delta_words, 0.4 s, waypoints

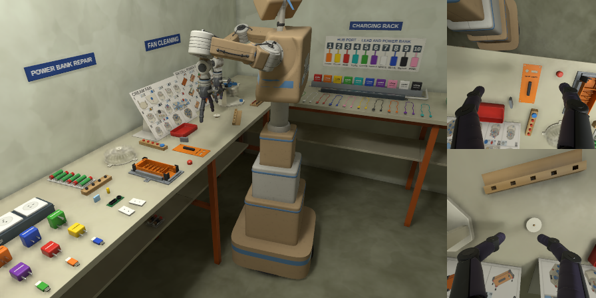R -54 626 1943, 2 100 0, -35 0 -94, 56, tips 0 -37 146, 0 36 147. L -102 538 1435, 0 100 0, -33 0 -94, 126, tips 0 75 146, 0 -74 147. Base. Camera 1587, -2 46 89, 100 4 0

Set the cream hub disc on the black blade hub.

R left 11 down 38 near 38 ccw 8t500500500i500500500 L near 1 B500500500
